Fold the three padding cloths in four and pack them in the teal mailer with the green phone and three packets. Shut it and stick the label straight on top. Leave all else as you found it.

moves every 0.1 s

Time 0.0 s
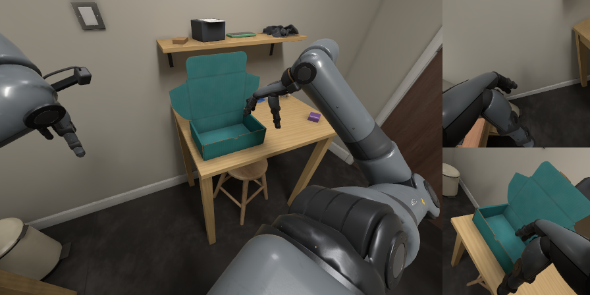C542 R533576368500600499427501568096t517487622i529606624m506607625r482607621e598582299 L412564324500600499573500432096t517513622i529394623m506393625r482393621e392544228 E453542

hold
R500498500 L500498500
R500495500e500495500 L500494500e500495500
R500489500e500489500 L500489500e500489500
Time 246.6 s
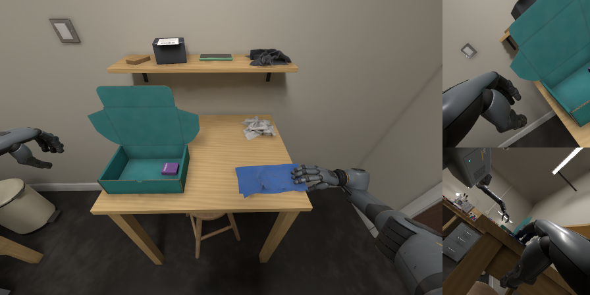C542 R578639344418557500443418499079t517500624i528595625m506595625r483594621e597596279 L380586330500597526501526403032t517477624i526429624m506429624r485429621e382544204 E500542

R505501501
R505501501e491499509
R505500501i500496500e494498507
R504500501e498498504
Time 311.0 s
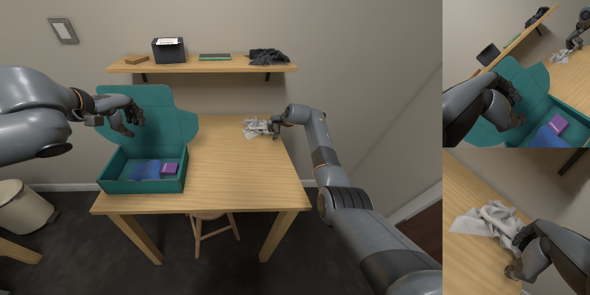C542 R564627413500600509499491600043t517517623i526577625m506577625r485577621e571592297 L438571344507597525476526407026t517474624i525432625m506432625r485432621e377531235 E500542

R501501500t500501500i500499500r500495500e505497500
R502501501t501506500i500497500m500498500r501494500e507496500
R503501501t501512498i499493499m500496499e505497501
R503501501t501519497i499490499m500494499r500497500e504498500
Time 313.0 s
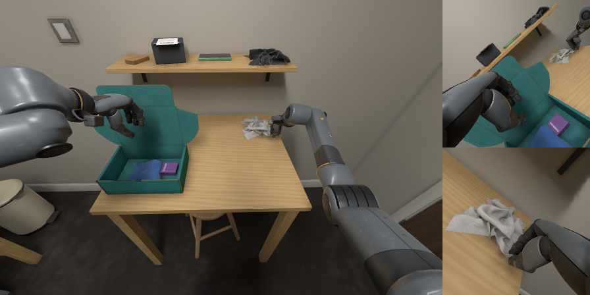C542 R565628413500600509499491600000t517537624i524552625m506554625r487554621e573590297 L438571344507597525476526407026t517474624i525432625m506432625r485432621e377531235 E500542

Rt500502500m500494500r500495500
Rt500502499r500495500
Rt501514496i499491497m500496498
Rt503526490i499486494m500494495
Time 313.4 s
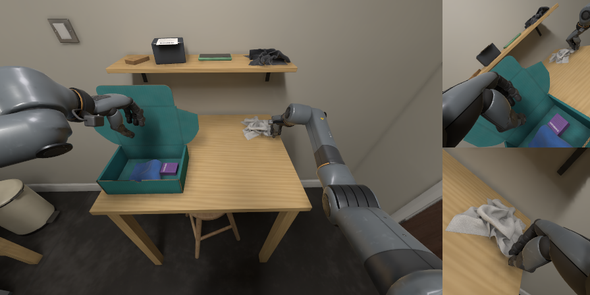C542 R565628413500600509499491600000t516536625i524550625m506551626r487549621e573590297 L438571344507597525476526407026t517474624i525432625m506432625r485432621e377531235 E500542

Rt505534485i498481491m500491494
hold
hold
Rt505531486
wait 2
R500501501
hold
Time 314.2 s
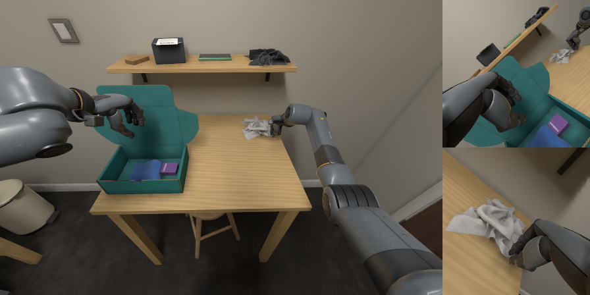C542 R565628413500600509499491600000t515539624i524551625m506552625r487548621e573590297 L438571344507597525476526407026t517474624i525432625m506432625r485432621e377531235 E500542

hold
hold
hold
R500502501
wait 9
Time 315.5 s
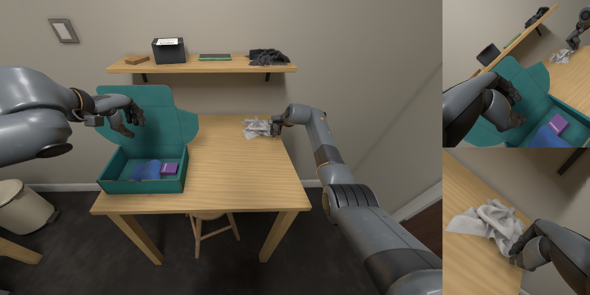C542 R565628414500600509499491600000t515539624i524551625m506552625r487548621e573590298 L438571344507597525476526407026t517474624i525432625m506432625r485432621e377531235 E500542

R500496500502499500500
R499490498504497500500
R498485496505496500500
R497482495506496500500
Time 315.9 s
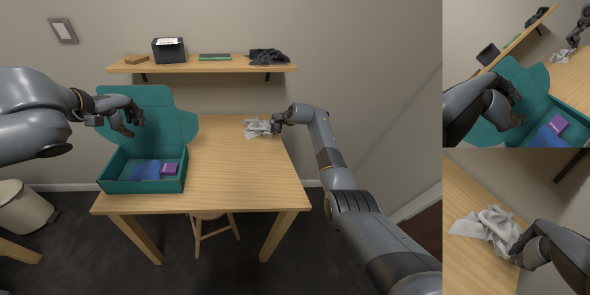C542 R564623413499599515494485599000t515539624i524551625m506552625r487548621e574593295 L438571344506597525476526407026t517474624i525432625m506432625r485432621e376531235 E500542

R496480494508495501500
R495480492509494501500
R495479490511494502500
R494479488512494503500
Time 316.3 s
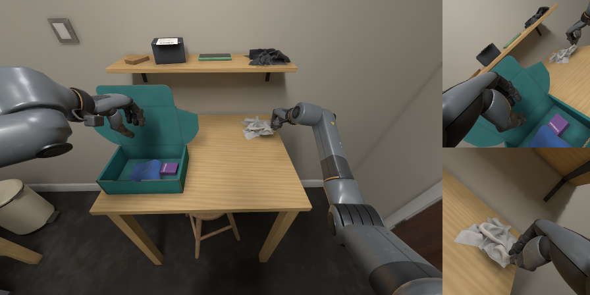C542 R562614409495595529486470594000t515539624i524550625m506552625r487548621e577599290 L438571344507597525476526407026t517474624i525432625m506432625r485432621e377531235 E500542

R492479485513494503500
R491479483513493503500
R491480481514493503500
R490480480514493504500
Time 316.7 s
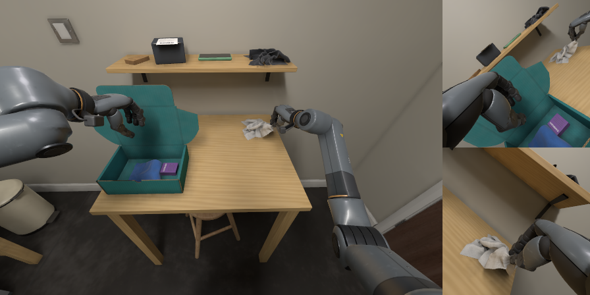C542 R557604402487587548479451584000t514539624i524550625m506552625r487548621e579607281 L438571344507597525476526407026t517474624i525432625m506432625r485432621e377530235 E500542

R490481480514493504500
R490481480514493503500
R490482480513495503500
R490483480512498504500
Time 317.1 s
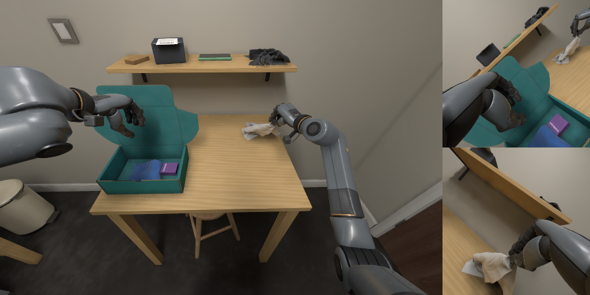C542 R553597395480576561475436572000t514539624i524550625m506552625r487548621e579614271 L438571344507597525476526407026t517474624i525432625m506432625r485432621e377531235 E500542

R490484480512499505500
R490485480512499505500
R490487481511499504500
R491488482510499503500
